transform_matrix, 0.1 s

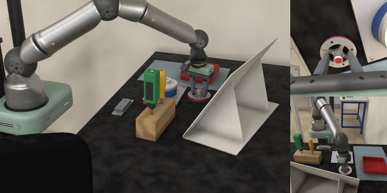R 640 308 751, 4 13 -99, -95 31 0, 44. Camera 929 -1154 1441, -30 85 -44, 94 33 0
matrix: -0.304 -0.952 0.044 0.640 -0.942 0.307 0.133 0.308 -0.140 -0.001 -0.990 0.751; gripper: 0.044

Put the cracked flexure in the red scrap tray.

matrix: -0.304 -0.952 0.045 0.640 -0.942 0.307 0.133 0.308 -0.141 -0.002 -0.990 0.752; gripper: 0.004
